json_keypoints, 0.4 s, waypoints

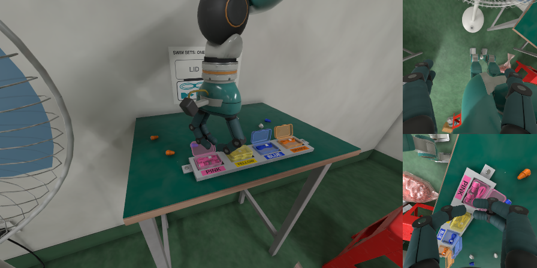R 335 -272 52, 0 0 -100, 100 6 0, 10, tips 0 -15 129, 12 13 130, -12 13 131. L 259 169 317, 0 0 -100, 0 -100 0, 126, tips 0 75 145, 12 -74 147, -12 -74 147. Base. Head -45 31. Camera 171 -64 247, 61 -61 -51, -71 -71 0
{"right": {"points": [335.7, -271.7, 172.2, 320.2, -272.5, 52.2, 350.2, -270.7, 52.1], "thumb": [0.0, -14.6, 129.4], "index": [11.5, 12.7, 130.4], "middle": [-11.5, 12.5, 130.9]}, "left": {"points": [259.2, 169.5, 437.1, 258.9, 96.4, 317.2, 258.4, 242.5, 317.1], "thumb": [0.0, 75.1, 145.4], "index": [11.5, -74.1, 146.5], "middle": [-11.5, -74.1, 146.5]}, "base": [0.0, 0.0, 0.000], "head": [-0.786, 0.540]}

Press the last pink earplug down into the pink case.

{"right": {"points": [337.3, -266.6, 199.5, 301.3, -272.3, 78.9, 376.9, -260.4, 80.0], "thumb": [0.0, -37.4, 135.6], "index": [11.5, 38.2, 138.5], "middle": [-11.5, 37.5, 137.9]}, "left": {"points": [259.3, 169.5, 437.1, 259.0, 96.4, 317.1, 258.4, 242.5, 317.1]}, "base": [-0.1, 0.0, 0.000]}
